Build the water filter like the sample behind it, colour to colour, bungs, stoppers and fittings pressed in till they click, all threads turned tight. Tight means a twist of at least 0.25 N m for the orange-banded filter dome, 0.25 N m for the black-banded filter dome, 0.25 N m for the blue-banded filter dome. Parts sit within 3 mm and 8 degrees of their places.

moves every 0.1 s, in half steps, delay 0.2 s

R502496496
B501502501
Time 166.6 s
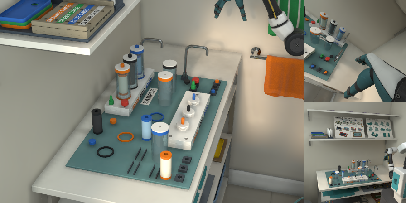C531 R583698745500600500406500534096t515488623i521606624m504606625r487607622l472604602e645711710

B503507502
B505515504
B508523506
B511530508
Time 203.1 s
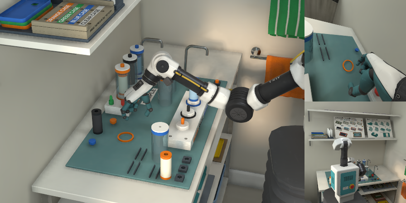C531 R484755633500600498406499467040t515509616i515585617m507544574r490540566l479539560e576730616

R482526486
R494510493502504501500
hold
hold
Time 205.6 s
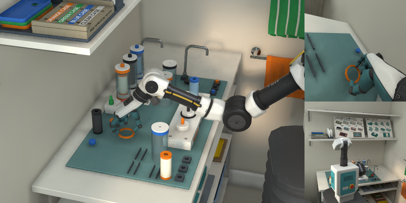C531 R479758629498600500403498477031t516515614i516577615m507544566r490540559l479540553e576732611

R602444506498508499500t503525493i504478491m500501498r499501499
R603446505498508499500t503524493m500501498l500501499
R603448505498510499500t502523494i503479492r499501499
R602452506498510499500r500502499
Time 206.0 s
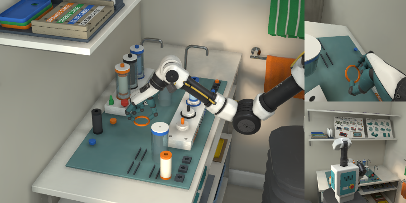C531 R497747630498600499402498483031t516515614i515577615m507545563r490541557l478541551e589740618

R606458508498510499500t502522494i504480492
R602476506496510498500
R591498503496508498500i503481493
R568526500t502521495
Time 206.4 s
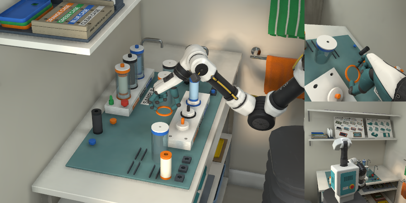C531 R517739632497600499401497490032t516515614i515577615m507545563r490543556l478542551e607741633

R538554497499502497500
R514564498t501520495i503482494
R502552496
R499530497
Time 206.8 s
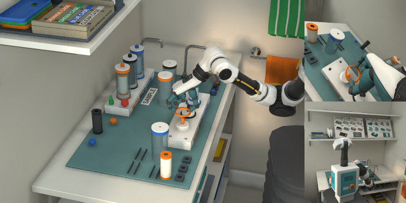C531 R529744632498600498400497493032t516515614i515578614m507545563r490543556l478542551e621739641

hold
hold
hold
hold
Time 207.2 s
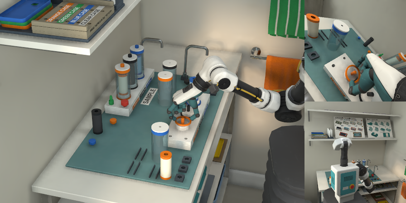C531 R529752632498600497400498493032t516515614i515578615m507545563r490543556l478542551e624742638

R498498499
R498502499498500499500
R498506499497500497500
R499508497
R499508497
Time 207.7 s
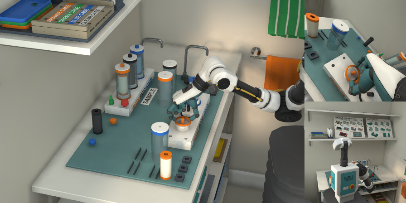C531 R529753632499600496400499493032t516515614i515578615m507545563r490543556l478542551e624742638

R501508498
R501510498
R501510498
R499510497
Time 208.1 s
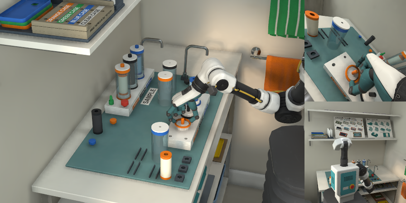C531 R529755632500600496400500493032t516515614i515578615m507545563r490543556l478542551e624742637

R499508497
R502508496
R501508498
R501504498
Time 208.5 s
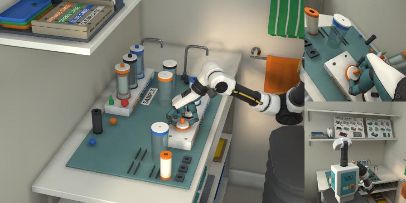C531 R529757632500600496400500493032t516515614i515578615m507545563r490543556l478542551e625743636

hold
R501496498t500519496
hold
hold
hold
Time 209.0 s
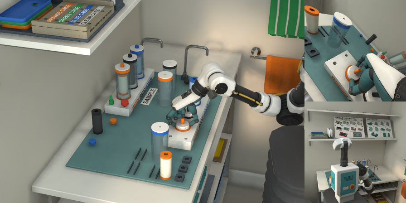C531 R529758632500600496400500493032t515515614i515578615m507545563r490543556l478542551e625743635

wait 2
Rt501512498i502489497
Rt500502500i500498500
Rt500498503i500502503
hold
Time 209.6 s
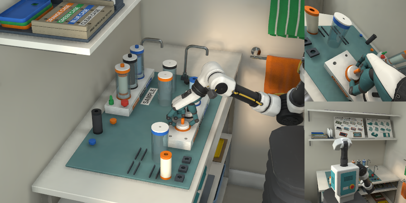C531 R529758632500600496400500493032t515515614i515578615m507545563r490543556l478542551e625743635

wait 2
R501494498i500500501
R498484499
R490472509500502500500
R472462524500506500500t500498500i500501499m500499503r500498502l500499502
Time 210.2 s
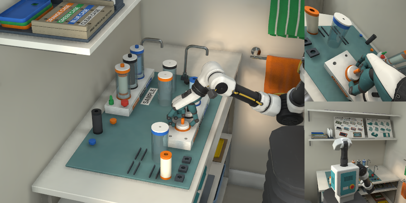C531 R529757632500600496400500493035t515513617i515580618m507545563r490543556l478542551e625743636

R451464542502512501500t500497500i500503499m500499506r500497504l501498503
R433484558502516501500i500504499r500498507l501498506
R425504565502516501500t500498500i500504500m500500506r500500505l500499503
R427514566503516499500m500500506r500500503
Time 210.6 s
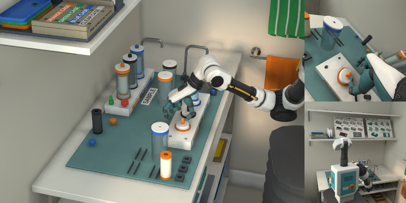C531 R522751639500600497400500498037t515511617i515581617m507544567r490541559l478540553e615741637

R438514555503514499500r500500502l500500502
R457510538504510502500m500500503r500500502
R475506522r500500502
R492500507502502501500r500500502l500500502
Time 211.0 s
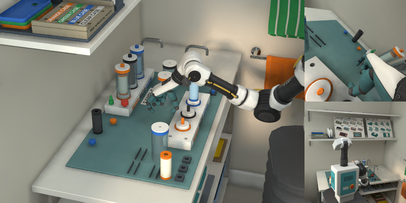C531 R508754651500600497400501509040t515509617i515584617m507544573r490541563l478540557e602739634

hold
Rr500499501
Rl501499501
hold
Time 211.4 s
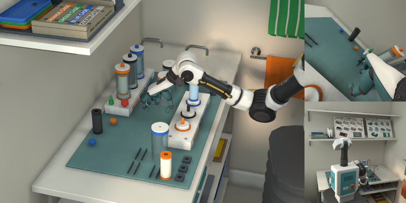C531 R506755653500600498400500510040t515509617i515584617m507544574r490540566l479539560e601738634

hold
B500500503
B500500514
B501499530
B502499546
B502499558
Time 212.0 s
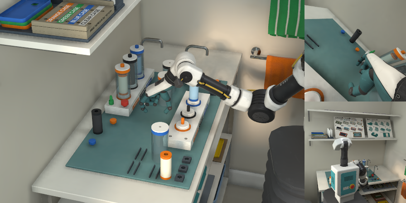C531 R502755648500600498400500506040t515509617i515584617m507544574r490540566l479539560e597738632

B502498565
R501496498 B502498565
B502499559
B502499548
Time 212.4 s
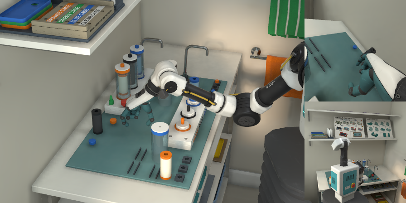C531 R484755623500600498401500487040t515509617i515584617m507544574r490540566l479539560e581738625

B501499534
B500500516
hold
hold
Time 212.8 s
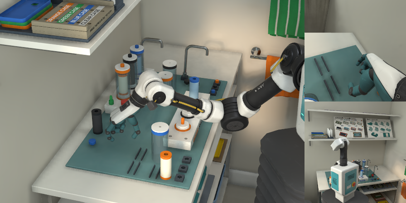C531 R476755607501600498403500476040t515509617i515584617m507544574r490540566l479539560e572738620

hold
hold
hold
hold
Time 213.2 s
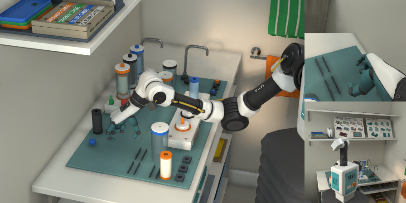C531 R477755607500600498403500477040t515509617i515584617m507544574r490540566l479539560e573738620

hold
R487498505t501506493i501491490
R468502512t502511490i502489490
R437508524502500501500i501490492
R413514533t500502499i499500500l500500499
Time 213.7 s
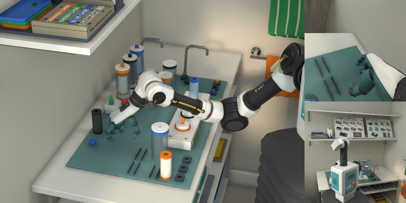C531 R475755608500600498403500477034t515513614i516579613m507544574r490540566l479539560e570737619

R405516536t501515494i502486494m500500498r500501498l500501498
R409518536503500503500t500504498i501494498m499500500r500501500l500501500
R425516530t501514494i502486494m500500498r500501498l500501498
R447514520t500494501i499507503m500500502r500500501l500500501
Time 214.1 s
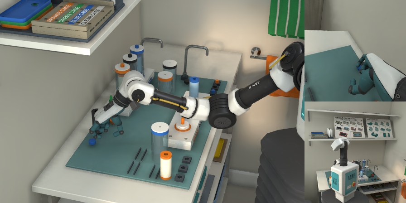C531 R458759615501600498403500477016t517525607i517568606m507544573r490540565l479539558e556727612

R472508509
R489500504m500500502
hold
hold
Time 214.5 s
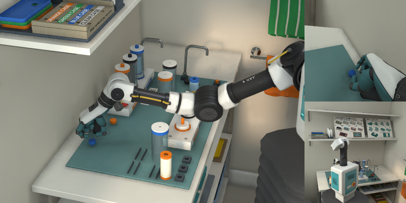C531 R448762619500600499403500476019t517524606i517570607m506544574r490541565l479539559e549720609

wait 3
R503496497
hold
hold
R503498497
R503504497
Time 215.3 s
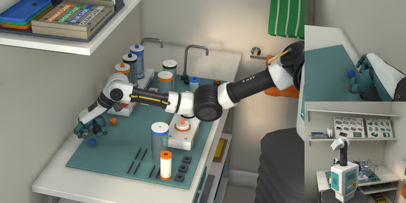C531 R448762619499600500403499477021t517522606i517572608m506544574r490541566l478539559e549720609

R505512498
R505518498
R505520498
R503510499
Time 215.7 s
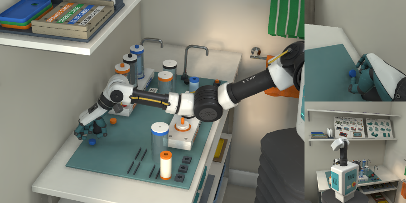C531 R448765618499600500403499477021t517522606i517572608m506544574r490541566l478539559e549721609

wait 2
R503496497
hold
Rt501512500i501489500
Rt500502499i500498499
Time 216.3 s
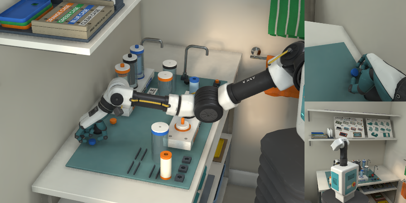C531 R448767618499600500403499477021t517522606i517572608m506544574r490541566l478539559e550721609

Rt500503500i500496500
Rt500502500i500499499
Rt500499500i501495499m500500499
Rt500502499i501493498m500500497r500500497l500500497
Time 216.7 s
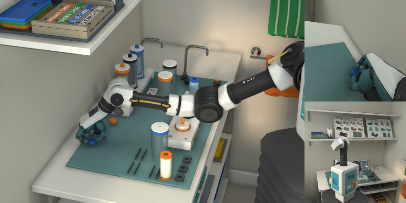C531 R448767618499600500403499477015t517526606i517567608m506544574r490541566l478539559e550721609

Rt500499500i500499500m499500500r500500501l501500500
Rt501504499i500499500m500499500r500500499
Rt501507498i500498499m500500498r500500498l500500499
Rt501507497i501495498l500500497
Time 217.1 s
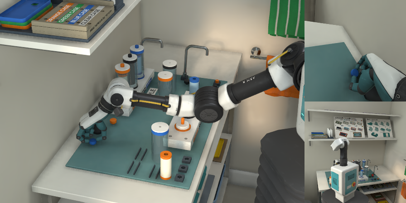C531 R448767618499600500403499477012t517527606i518564607m506544573r490540565l479539558e550721609

R503488499t500506498m500500497r500500497
R504476500t500507498i501493498m500500497r500500497l501501498
R514454502m500500497l501501498
R527430503i501493497m500500497r500500497l501501498
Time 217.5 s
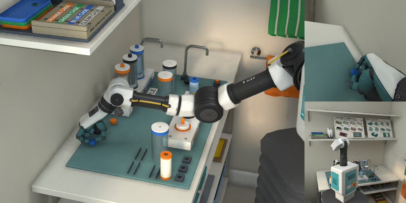C531 R448766618499600500403499477010t518529606i518565607m506543570r490540562l479539556e550721609

R545412507m500500497l500500498
R559406509m500500497r500501497l500500498
R570406514
R573406513m500501497l500501498
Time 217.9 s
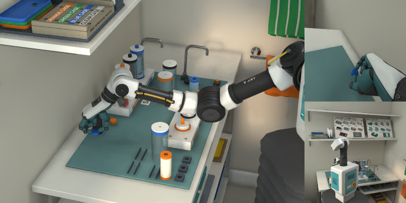C531 R454753619499600500403499477010t517529607i518564608m506544566r490540559l479540554e555725616

R571408512
R568416511r499501499
R556430507
R541450507
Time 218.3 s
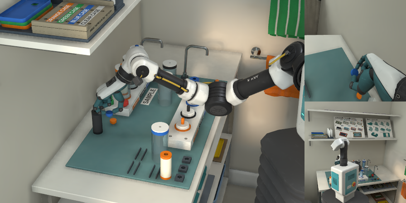C531 R467735622498600500403498477011t517529607i518564608m506545563r491541557l479541552e562724629

R523470504r500501499
hold
hold
hold
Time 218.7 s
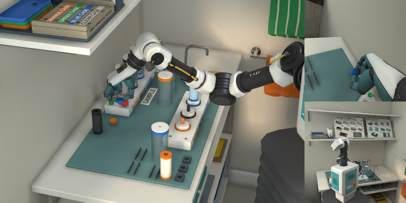C531 R474727624499600500403499477011t517529607i518564608m506545563r490542556l478541551e565721636

B498499499
B491496495
R504494500 B481492490
R510492502500500500500 B471488486
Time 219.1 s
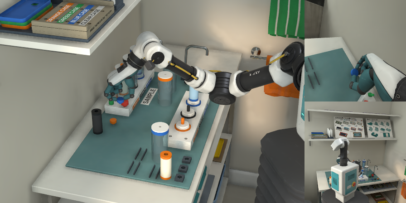C531 R475727624499600500403499477011t517529607i518564608m506545563r490543556l478541551e567721637

B464485482
B457483478
B453481476
B452480476
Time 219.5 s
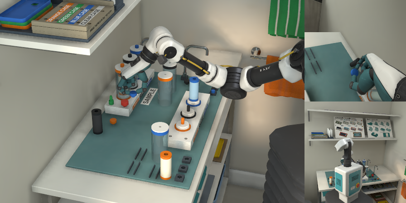C531 R491726640500600500402500481011t517529607i518564608m506545563r490543556l478541551e585721650

R500498496 B453481476
B456483477
B462484480
B469487483
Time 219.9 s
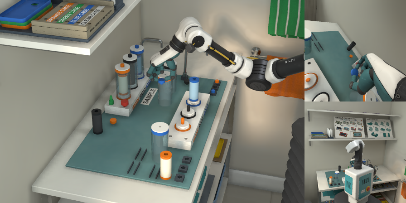C531 R516726662499600500401499489011t517529607i518564608m506545563r490543556l478541551e610721664

B477490488
B486494493
hold
hold
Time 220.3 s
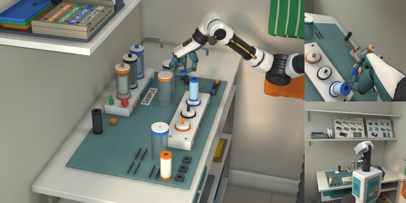C531 R533726675499600500400499493011t517529607i518564608m506545563r490543556l478541551e624721672

hold
hold
hold
hold
